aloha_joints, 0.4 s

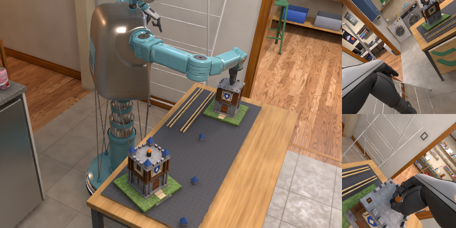R joints 103 65 -103 98 109 -47 -31, 517 -283 207, 6 0 -100, 57 82 4, 8, tips 16 36 124, 25 60 125, 7 57 125. L joints -26 51 60 141 85 -91 -4, 288 392 234, 0 0 -100, -92 39 0, 64, tips 15 8 124, 15 -100 126, 6 -43 74. Torso joints 336. Base. Camera -339 -1626 1059, 30 76 -57, 94 -32 7
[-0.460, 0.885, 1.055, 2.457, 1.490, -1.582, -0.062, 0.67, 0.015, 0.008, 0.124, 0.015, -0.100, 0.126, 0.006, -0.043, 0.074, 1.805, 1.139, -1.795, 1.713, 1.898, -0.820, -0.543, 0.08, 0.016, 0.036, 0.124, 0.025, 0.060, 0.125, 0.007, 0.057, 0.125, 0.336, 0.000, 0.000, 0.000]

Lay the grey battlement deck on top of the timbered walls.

[-0.460, 0.885, 1.055, 2.457, 1.490, -1.582, -0.062, 0.67, 0.015, 0.007, 0.124, 0.015, -0.101, 0.126, 0.006, -0.043, 0.074, 1.783, 1.137, -1.797, 1.710, 1.892, -0.800, -0.552, 0.00, 0.017, 0.055, 0.117, 0.022, 0.048, 0.121, 0.006, 0.048, 0.121, 0.336, 0.000, 0.000, 0.000]
